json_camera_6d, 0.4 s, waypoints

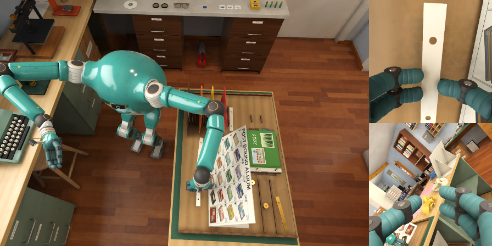R -540 170 962, 51 76 -41, -60 65 46, 20, tips 0 -19 146, 12 18 147, -12 18 147. L 71 331 1141, -1 48 88, 100 4 -1, 14, tips 0 16 129, 12 -15 130, -12 -15 130. Base. Camera 2002, 0 -48 -88
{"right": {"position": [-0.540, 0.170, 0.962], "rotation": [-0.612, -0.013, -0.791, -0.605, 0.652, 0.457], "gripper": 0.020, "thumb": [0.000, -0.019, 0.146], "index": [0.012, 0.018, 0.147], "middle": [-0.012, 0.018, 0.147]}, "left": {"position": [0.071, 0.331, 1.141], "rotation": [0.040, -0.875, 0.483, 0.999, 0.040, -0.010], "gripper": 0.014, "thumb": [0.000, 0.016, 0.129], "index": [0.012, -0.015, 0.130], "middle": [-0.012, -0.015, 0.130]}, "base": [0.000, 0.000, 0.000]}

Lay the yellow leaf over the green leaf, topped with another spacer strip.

{"right": {"position": [-0.540, 0.170, 0.962], "rotation": [-0.612, -0.013, -0.791, -0.605, 0.652, 0.457], "gripper": 0.020, "thumb": [0.000, -0.018, 0.146], "index": [0.012, 0.018, 0.146], "middle": [-0.012, 0.018, 0.146]}, "left": {"position": [-0.030, 0.261, 1.065], "rotation": [0.040, -0.880, 0.474, 0.999, 0.040, -0.011], "gripper": 0.000, "thumb": [0.000, 0.014, 0.128], "index": [0.012, -0.014, 0.129], "middle": [-0.012, -0.014, 0.129]}, "base": [0.000, 0.000, 0.000]}
